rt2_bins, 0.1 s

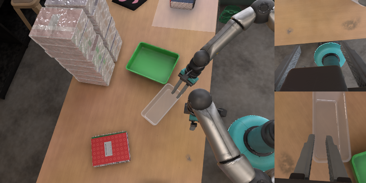R 545 -67 120, 40 47 -79, 81 -58 7, 22. L 457 71 242, 0 0 -100, 0 -100 0, 80. Camera 502 284 1070, 23 -32 -92, -96 -20 -17

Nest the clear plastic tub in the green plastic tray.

0 127 130 120 128 128 133 128 128 128 128 128 128 128 0
